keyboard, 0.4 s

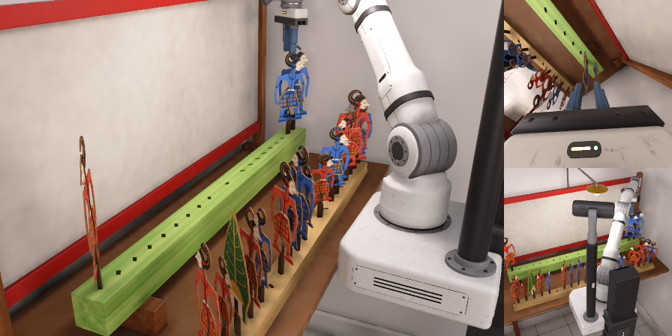R 118 259 1621, 0 100 0, -52 0 86, 22. Base. Camera 1468, 0 38 93, 100 0 0

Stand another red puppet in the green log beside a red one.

> d20 r20 s23 e3
